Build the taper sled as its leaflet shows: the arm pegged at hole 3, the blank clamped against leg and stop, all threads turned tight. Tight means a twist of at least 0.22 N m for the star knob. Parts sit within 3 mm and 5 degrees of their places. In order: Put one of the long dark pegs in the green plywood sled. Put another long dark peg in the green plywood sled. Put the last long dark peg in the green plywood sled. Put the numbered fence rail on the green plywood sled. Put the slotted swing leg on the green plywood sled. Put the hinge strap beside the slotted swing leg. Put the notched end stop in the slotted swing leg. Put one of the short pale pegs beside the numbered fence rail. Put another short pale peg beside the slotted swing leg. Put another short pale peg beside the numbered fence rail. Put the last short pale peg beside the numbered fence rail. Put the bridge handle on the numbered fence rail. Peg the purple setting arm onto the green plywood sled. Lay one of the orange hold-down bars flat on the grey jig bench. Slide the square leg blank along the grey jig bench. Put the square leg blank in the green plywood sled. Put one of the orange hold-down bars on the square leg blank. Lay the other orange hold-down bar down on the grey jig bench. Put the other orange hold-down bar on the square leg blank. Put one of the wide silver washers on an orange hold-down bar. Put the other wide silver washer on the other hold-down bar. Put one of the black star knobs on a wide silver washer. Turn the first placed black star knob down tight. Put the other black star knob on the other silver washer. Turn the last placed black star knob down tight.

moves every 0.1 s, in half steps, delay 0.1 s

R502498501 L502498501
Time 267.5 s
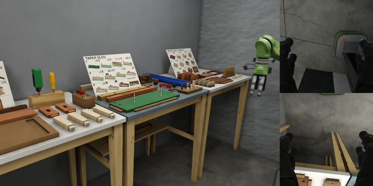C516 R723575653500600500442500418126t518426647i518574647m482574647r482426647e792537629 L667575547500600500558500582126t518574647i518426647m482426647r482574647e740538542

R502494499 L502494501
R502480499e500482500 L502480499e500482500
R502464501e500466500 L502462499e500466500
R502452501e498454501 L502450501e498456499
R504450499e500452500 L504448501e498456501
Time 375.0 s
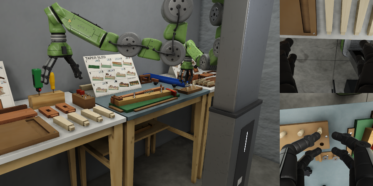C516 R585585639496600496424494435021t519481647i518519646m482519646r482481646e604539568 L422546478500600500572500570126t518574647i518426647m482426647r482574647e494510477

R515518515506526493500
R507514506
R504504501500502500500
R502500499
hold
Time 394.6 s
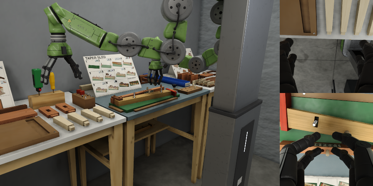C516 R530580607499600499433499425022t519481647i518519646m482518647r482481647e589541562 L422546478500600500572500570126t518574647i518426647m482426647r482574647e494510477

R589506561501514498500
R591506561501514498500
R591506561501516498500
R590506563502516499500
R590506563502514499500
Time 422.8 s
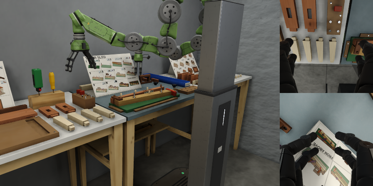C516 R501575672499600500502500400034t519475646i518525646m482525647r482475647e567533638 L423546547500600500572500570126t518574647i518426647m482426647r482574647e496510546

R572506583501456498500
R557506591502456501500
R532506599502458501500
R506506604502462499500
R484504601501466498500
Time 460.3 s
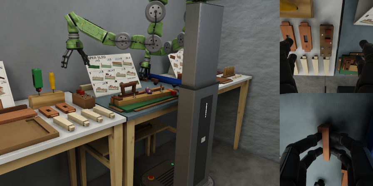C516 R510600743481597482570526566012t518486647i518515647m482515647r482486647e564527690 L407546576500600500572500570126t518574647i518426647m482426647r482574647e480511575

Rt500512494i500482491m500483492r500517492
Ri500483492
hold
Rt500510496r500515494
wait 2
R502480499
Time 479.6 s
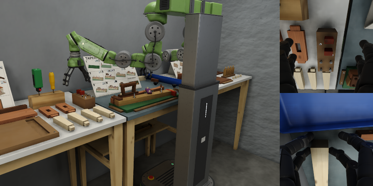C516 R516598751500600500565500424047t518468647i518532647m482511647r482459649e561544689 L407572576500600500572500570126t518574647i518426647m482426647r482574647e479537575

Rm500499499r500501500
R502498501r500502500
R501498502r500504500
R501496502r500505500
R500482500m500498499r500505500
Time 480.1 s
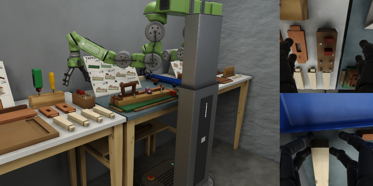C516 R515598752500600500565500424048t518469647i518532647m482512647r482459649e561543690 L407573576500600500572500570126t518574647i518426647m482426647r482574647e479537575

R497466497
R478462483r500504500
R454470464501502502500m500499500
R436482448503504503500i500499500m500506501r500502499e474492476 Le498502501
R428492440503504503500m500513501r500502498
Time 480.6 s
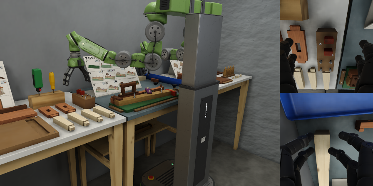C516 R509591748499600501564501423048t518469647i518532647m482511646r482464649e558541689 L407572576500600500572500570126t518574647i518426647m482426647r482574647e479537575

R427496436503504503500m500517500r500503498
R427498436503504503500m500515500r500503499
R428496440503502503500m500510500
R431496443503502505500
R448496456
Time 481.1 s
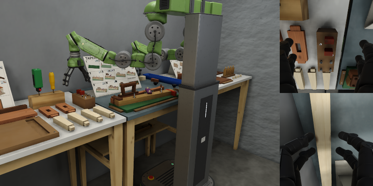C516 R490590733498600504562505421047t518469647i518532647m482528647r482468647e549541681 L407573576500600500572500570126t518574647i518426647m482426647r482574647e479537575

R467498470501502502500
R485498485
hold
hold
hold
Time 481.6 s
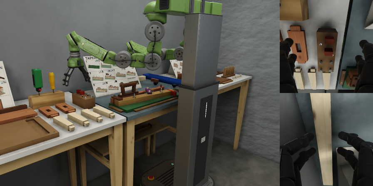C516 R479590725496600506560507421047t518469647i518532647m482531647r482469647e545540678 L407573576500600500572500570126t518574647i518426647m482426647r482574647e479537575

hold
hold
R499508502499498504500
R498518506500496506500
R500526506501496504500
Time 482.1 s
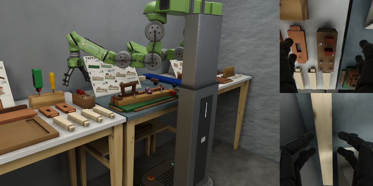C516 R479591725494600506561508421047t518469647i518532647m482531647r482469647e545541678 L407573576500600500572500570126t518574647i518426647m482426647r482574647e479537575

R501530504501496504500
R501526502
R502520499
R502510499500500500500
hold
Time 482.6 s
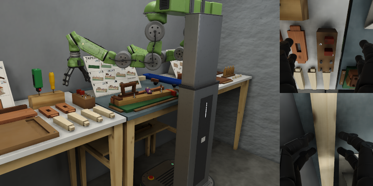C516 R478598726492599506563510423047t518469647i518532647m482531647r482469647e546545678 L407573576500600500572500570126t518574647i518426647m482426647r482574647e479537575

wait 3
Rt500503500i500497500m500497500r500503500
Rt500505500i500494500m500495500r500506500
Rt500505500m500495500
Rt500505500i500494500m500495500r500506500
Rt501500500i500494500m500495500r500501500
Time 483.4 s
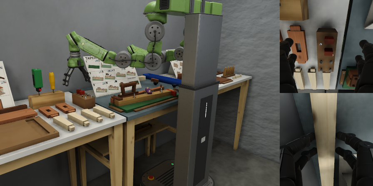C516 R478598726492599506563510423038t518473647i518527647m482527647r482473647e546545678 L407573576500600500572500570126t518574647i518426647m482426647r482574647e479537575

Rt500499500i500494500m500495500
Rt500507498i500491497m500492498r500510497
Rt500519494i500478491m500478492r500526491
Rt500528489i500466483m500466484r500539482
Rt500529488i500463481m500463481r500540480
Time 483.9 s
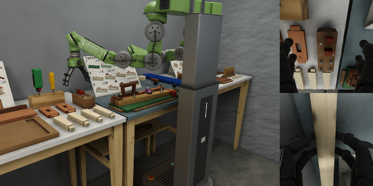C516 R478598726492600506563510423033t519475646i518523647m482523646r482475647e546545678 L407573576500600500572500570126t518574647i518426647m482426647r482574647e479537575

Rt500527488
Rr500538481
hold
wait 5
R504494499 L504494499
R504482499e497484503 L504482501e498482501
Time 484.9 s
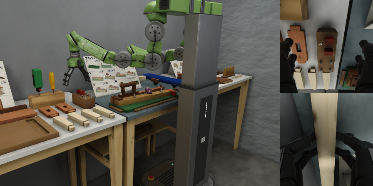C516 R478598726492600506563509423032t519476646i518523646m482523646r482476646e546545678 L407572576500600500572500570126t518574647i518426647m482426647r482574647e479537575

R504466501e497466503 L504468501e498468501
R504450501e497450503 L504454499e498456501
R504440499e498446501 L504446499e498448501
R502434499e497444503 L504438499e498442501
R502440499e497448503 L502442499e496444501
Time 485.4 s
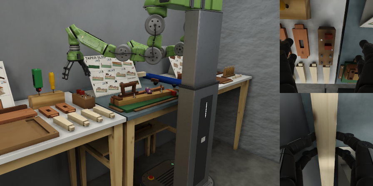C516 R479587726492600506563510423032t519476646i518523646m482523646r482476646e546536678 L407561576500600500572500570126t518574647i518426647m482426647r482574647e480528575

R502448501e497452503 L502452499e496452501
R502454501e497454503 L504456501e498458501
R504456499e498454501 L504456501e498460501
R504460499e499458502 L504460499e498464501
R504470499e498464501 L504472499e498472501
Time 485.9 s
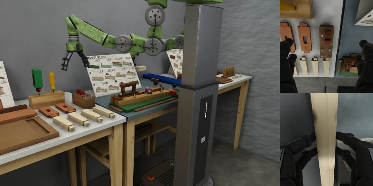C516 R478574726492600506563510423032t519476646i518523646m482524646r482476646e546523678 L407549576500600500572500570126t518574647i518426647m482426647r482574647e480514575

hold
hold
hold
hold
hold
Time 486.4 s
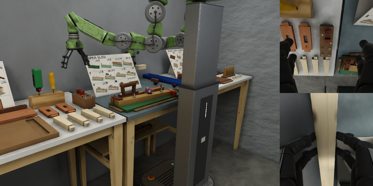C516 R478572726492600506563509423032t519476646i518523646m482523646r482476646e546519678 L407547576500600500572500570126t518574647i518426647m482426647r482574647e480511575

R521490506 L504496499
R539488515
R559486525
R575484536
R582482542
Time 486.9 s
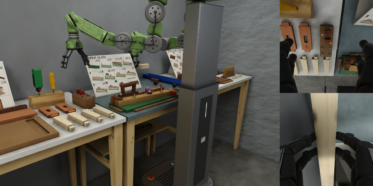C516 R488570730492599506563510423032t519476646i518523646m482524646r482476646e551520678 L407546576500600500572500570126t518574647i518426647m482426647r482574647e480511575

R581484544
R579486545
R577486545
R576486547
R572488545
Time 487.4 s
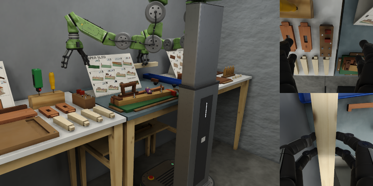C516 R509567743491599506563510423031t519476646i518523646m482523646r482476646e562521681 L407546576500600500572500570126t518574647i518426647m482426647r482574647e480511575

R557490535
R538492521
R520496510
hold
hold
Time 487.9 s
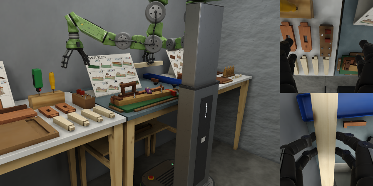C516 R520566750492600506563510423031t519476646i518523646m482523646r482476646e567521684 L407546576500600500572500570126t518574647i518426647m482426647r482574647e480511575

hold
hold
hold
Rt499526489i501462481m501463481r501538482 B496500500
B485500500
B470501500
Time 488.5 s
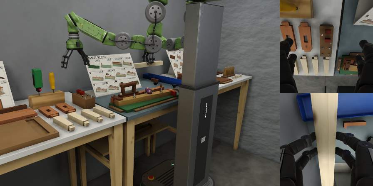C516 R520566750492600506563509423031t518476646i518523646m482524646r482476646e568521683 L407546576500600500572500570126t518574647i518426647m482426647r482574647e480511574

B456502500
B447502500
B445502500
B449502500
B458501499
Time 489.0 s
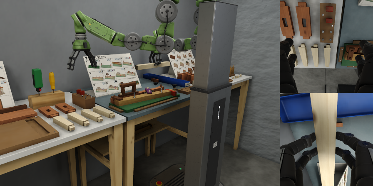C516 R536565731492599506563510423031t518476646i518523646m482524646r482476646e584521665 L424546557500600500572500570126t518574647i518426647m482426647r482574647e496511557

R490506512 B472501499
B488501500
B492505501
L494502507 B484513500
B471522500
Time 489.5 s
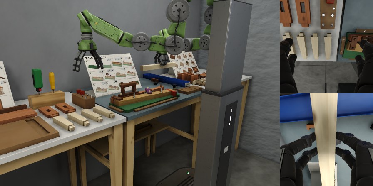C516 R545566721492600506563510423031t518476646i518523646m482524646r482476646e592520655 L433546548500600500572500570126t518574647i518426647m482426647r482574647e504511546

B461528501
B458530501
B461528501
B470522501
B482513500
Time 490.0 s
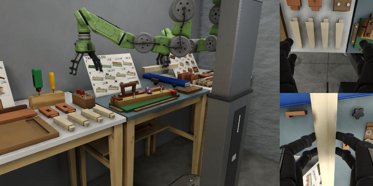C516 R548564695492599507563511423031t518476646i518523646m482524646r482476646e596521631 L437546521500600501572499570126t518574647i518426647m482426647r482574647e508511522

hold
hold
hold
hold
hold
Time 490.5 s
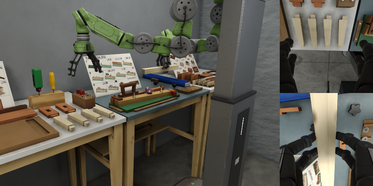C516 R548567694492600505563509423031t518476646i518523646m482524646r482476646e596520627 L436546521501600499572500570126t518574647i518426647m482426647r482574647e509511517

hold
hold
hold
hold
hold
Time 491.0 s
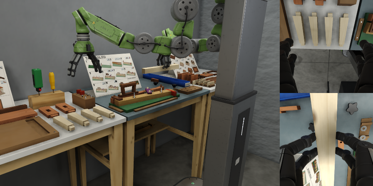C516 R548565691492599506563510423031t518476646i518523646m482524646r482476646e596520626 L436546517500600500572499570126t518574647i518426647m482426647r482574647e509511517

R505476497
R504452485
R497442458
R489448430
R483470412
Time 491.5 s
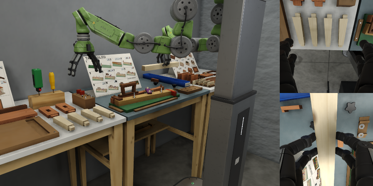C516 R548560690492599506563510423031t518476646i518523646m482524646r482476646e596518624 L436546518500600500572500570126t518574647i518426647m482426647r482574647e509511517

R480496401498502499500t501526489m500462480r500537482
R481512397
R482512395
R482512395496500499500
R482512395
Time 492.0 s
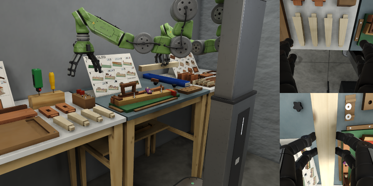C516 R542556662492599506562510422031t519476646i518523646m482523646r482476646e600522608 L436546518500600500572500570126t518574647i518426647m482426647r482574647e508511517

R483512393498502499500
R484512394498502499500
R482512395
R481510397
R484512396496502499500e511504470
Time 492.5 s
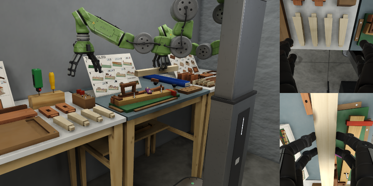C516 R537560633493600506561509421031t519476646i518523646m482523646r482476646e604527596 L436546518500600500572500570126t518574647i518426647m482426647r482574647e508511517

R484512396e508502473
R484512396e503506476
R484512396e500508479
R484510396
R483512398498502501500
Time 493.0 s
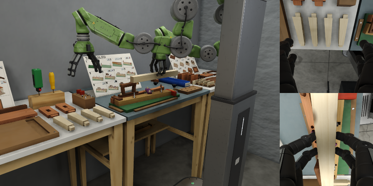C516 R531564605494600506560508421031t519476646i518523646m482523646r482476646e606529588 L436546518500600500572500570126t518574647i518426647m482426647r482574647e508511517

R483520406
R486532417
R491548437
R495558459
R500564477
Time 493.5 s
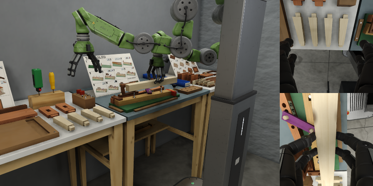C516 R527570582494600505559508420031t519476646i518523646m482523646r482476646e604534584 L436546518500600500572500570126t518574647i518426647m482426647r482574647e508511517

R503562490498500501500
R502552499
R502538501
R502520501
hold
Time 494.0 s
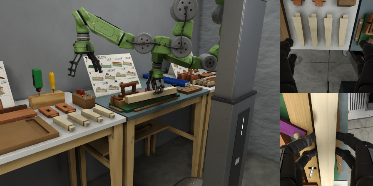C516 R526588578494600504559507420031t519476646i518523646m482523646r482476646e605541583 L436546518500600500572500570126t518574647i518426647m482426647r482574647e509511517

hold
hold
R505506497
R508516494
R510518494
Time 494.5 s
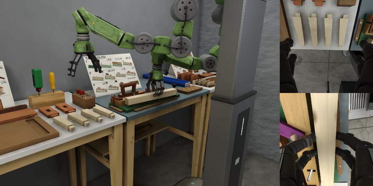C516 R526590578494600504559507420031t519476646i518523646m482523646r482476646e606542583 L436546518500600500572500570126t518574647i518426647m482426647r482574647e509511517

R509516498501500502500
R510510501
R510502503
hold
Ri501462480m501462479r501537482
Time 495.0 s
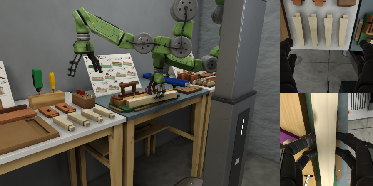C516 R528594577493600505559508420031t519476646i518523646m482523646r482476646e608544583 L436546518500600500572500570126t518574647i518426647m482426647r482574647e509511517

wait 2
R504498501t500513496i501479492m501479492r501520493
Rt500501500i500499500m500500501r500501500
Rt500499500i500501500m500501500r500499500
Rt500499500i500501500m500501500r500499500
Rt500498500i500501500m500501500r500499500
Rt500498500i500502500m500502500r500498500
Rt500495500i500506500m500505500r500495500
Rt500496500i500505500r500496500
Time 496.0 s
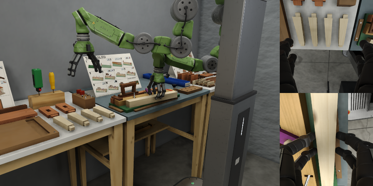C516 R528594578493600505559508420038t519472646i518527647m482527647r482473647e608544584 L436546518500600500572500570126t518574647i518426647m482426647r482574647e508511517

Rt500498500i500503500
hold
R499498498
R491496493504500501500
R488494490506500502500
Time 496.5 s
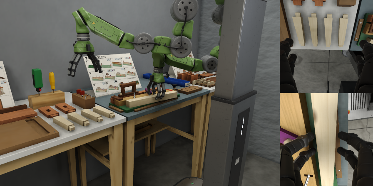C516 R527593577493600505559509420046t519469646i518531647m482531647r482469647e608544583 L436546518500600500572500570126t518574647i518426647m482426647r482574647e508511517

R489494488506500502500
R487492488507500504500
R486492490507500504500
R488494490506500502500
R487494494506500502500
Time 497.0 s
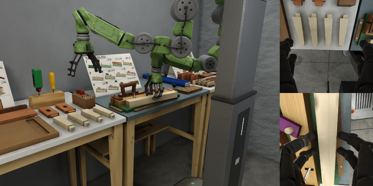C516 R523592575490599512559515421046t519469646i518531647m482531647r482469647e604543582 L436546518500600500572500570126t518574647i518426647m482426647r482574647e508511517

R489496501
R491498508
R492498512
R492498512
R494500515i500498499
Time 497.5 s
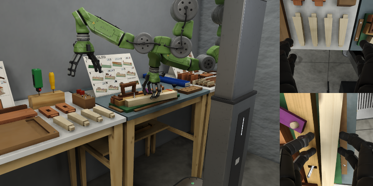C516 R519591576490599514559517421048t519469646i518532647m482532647r482469647e601542581 L436546518500600500572500570126t518574647i518426647m482426647r482574647e508511517

R494500515
R495498509i500497499
R499498504m500498500
Ri500497500
hold
Rm500498499
Rt500498500i500499500m500500499r500499500
R504498499
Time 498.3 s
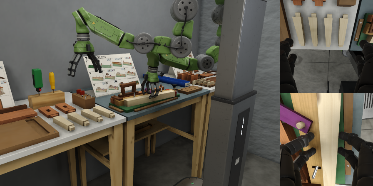C516 R518591578490599514559517421046t519469646i518531647m482532647r482469647e599542582 L436546518500600500572500570126t518574647i518426647m482426647r482574647e508511517

R504490499
R504472499r500499500
R506458508i500500499
R511450526i500501500m500501501
R518460555499502498500
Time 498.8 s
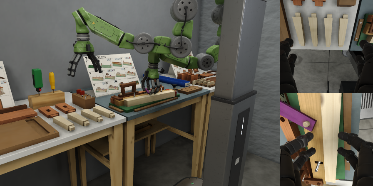C516 R518585579490599513559517421048t519467646i518531646m482532646r482468647e600541582 L436546518500600500572500570126t518574647i518426647m482426647r482574647e508511517

R526480584497500497500
R529496602495500496500
R530498606495500496500
R532498607497500495500
R531500604497500495500
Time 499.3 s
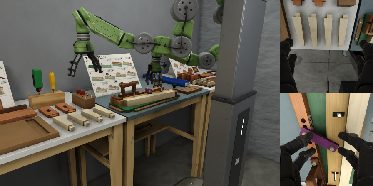C516 R525581604492599509559512420049t519467646i518532647m482533647r482468647e604539588 L436546518500600500572500570126t518574647i518426647m482426647r482574647e508511517

R531500604497500495500
R532498607497500497500
R532498607497500497500
R530500606497500497500
R532500607499500496500
